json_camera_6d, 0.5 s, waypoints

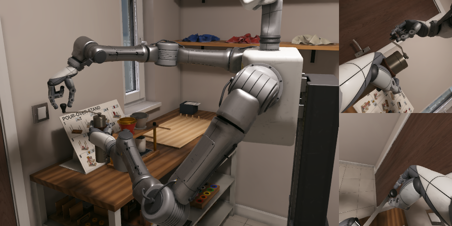R -406 -32 1231, 2 96 28, -93 12 -36, 19, tips 14 26 134, 16 74 136, 7 47 76, -10 44 69. L -274 39 1325, -4 -47 88, 98 14 12, 0, tips 18 -41 121, 22 -46 100, 6 -33 91, -9 -28 80. Base. Camera 1564, -1 -96 -27
{"right": {"position": [-0.406, -0.032, 1.231], "rotation": [0.374, 0.250, -0.893, -0.927, 0.117, -0.356], "gripper": 0.019, "thumb": [0.014, 0.026, 0.134], "index": [0.016, 0.074, 0.136], "middle": [0.007, 0.047, 0.076], "ring": [-0.010, 0.044, 0.069]}, "left": {"position": [-0.274, 0.039, 1.325], "rotation": [0.174, -0.873, -0.455, 0.984, 0.136, 0.115], "gripper": 0.000, "thumb": [0.018, -0.041, 0.121], "index": [0.022, -0.046, 0.100], "middle": [0.006, -0.033, 0.091], "ring": [-0.009, -0.028, 0.080]}, "base": [0.000, 0.000, 0.000]}

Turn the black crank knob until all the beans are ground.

{"right": {"position": [-0.405, -0.033, 1.228], "rotation": [0.374, 0.251, -0.893, -0.927, 0.117, -0.356], "gripper": 0.008, "thumb": [0.015, 0.031, 0.134], "index": [0.017, 0.065, 0.136], "middle": [0.007, 0.047, 0.080], "ring": [-0.010, 0.044, 0.071]}, "left": {"position": [-0.274, 0.039, 1.325], "rotation": [0.176, -0.875, -0.450, 0.984, 0.138, 0.115], "gripper": 0.000, "thumb": [0.028, -0.086, 0.098], "index": [0.022, -0.048, 0.057], "middle": [0.005, -0.044, 0.057], "ring": [-0.009, -0.045, 0.051]}, "base": [0.000, 0.000, 0.000]}
